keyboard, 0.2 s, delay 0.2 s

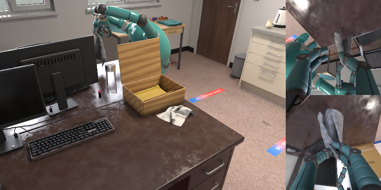R -376 519 1874, 5 83 -56, 100 1 10, 0, tips 0 -6 146, 12 5 147, -12 4 148. L -303 480 1762, -4 92 39, -100 -1 -9, 26, tips 0 22 146, 12 -21 147, -12 -21 146. Base. Camera 810, 0 51 86, 100 -1 0

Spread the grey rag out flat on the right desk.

R> r1 w1 e2 L> f1 q1
